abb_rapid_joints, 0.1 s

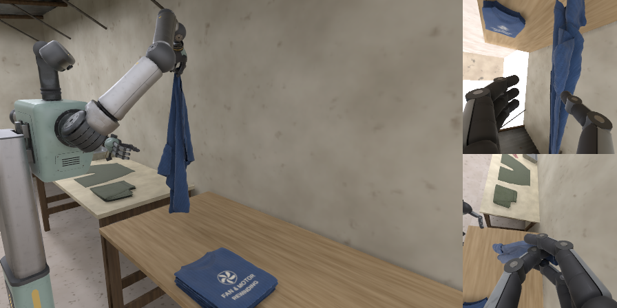R joints 135 20 -86 64 -73 34 144, 618 12 852, 40 62 -68, 86 1 51, 0, tips 0 10 139, 23 -14 139, 0 20 152, -23 -14 139. L joints 105 97 -129 141 -8 10 -23, 427 161 447, 49 -82 -29, 86 51 -1, 69, tips 0 44 145, 23 -42 147, 0 -43 147, -23 -43 146. Torso joints 927. Base. Camera -274 -1211 804, 71 67 -24, 69 -73 1
T_ROB_R: MoveAbsJ [134.6,20.0,-86.4,63.8,-72.7,33.7,144.4], vmax, fine, tool0;
T_ROB_R: g_MoveTo 0.0;
T_ROB_R: Set_thumb [0.0,10.1,139.0];
T_ROB_R: Set_index [23.0,-14.2,138.7];
T_ROB_R: Set_middle [0.0,20.2,152.1];
T_ROB_R: Set_ring [-23.0,-14.1,138.6];
T_ROB_L: MoveAbsJ [105.0,97.0,-129.0,140.6,-7.8,10.2,-23.5], vmax, fine, tool0;
T_ROB_L: g_MoveTo 69.0;
T_ROB_L: Set_thumb [0.0,44.0,144.8];
T_ROB_L: Set_index [23.0,-42.4,146.5];
T_ROB_L: Set_middle [0.0,-42.7,146.6];
T_ROB_L: Set_ring [-23.0,-42.5,146.4];
Set_torso [927.1];
Set_base [0.0,0.0,0.0];

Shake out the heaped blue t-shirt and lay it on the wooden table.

T_ROB_R: MoveAbsJ [134.1,18.1,-85.3,60.2,-72.9,35.6,146.5], vmax, fine, tool0;
T_ROB_R: Set_thumb [0.0,26.5,124.9];
T_ROB_R: Set_index [23.0,-14.3,138.7];
T_ROB_R: Set_middle [0.0,-16.7,135.9];
T_ROB_R: Set_ring [-23.0,-14.0,138.6];
T_ROB_L: MoveAbsJ [105.0,97.1,-129.0,140.5,-7.8,10.3,-23.5], vmax, fine, tool0;
T_ROB_L: g_MoveTo 69.4;
T_ROB_L: Set_thumb [0.0,44.5,144.8];
T_ROB_L: Set_index [23.0,-42.1,146.6];
T_ROB_L: Set_middle [0.0,-42.6,146.7];
T_ROB_L: Set_ring [-23.0,-42.2,146.4];
